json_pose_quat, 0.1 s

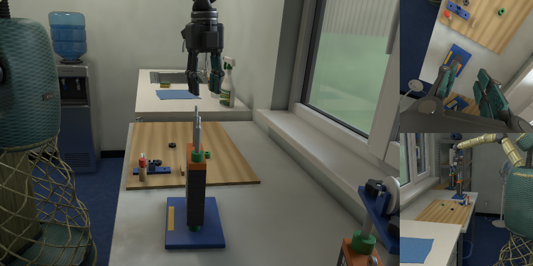R 891 -250 343, 5 -1 -100, 82 57 4, 44. Base. Camera 1065 -972 494, -23 91 -35, 97 26 4
{"arm": {"position": [0.891, -0.250, 0.343], "rotation": [0.027, 0.464, 0.885, 0.007], "gripper": 0.044}, "base": [0.000, 0.000, 0.000]}

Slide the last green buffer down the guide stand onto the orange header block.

{"arm": {"position": [0.884, -0.205, 0.313], "rotation": [0.018, 0.465, 0.885, 0.018]}}
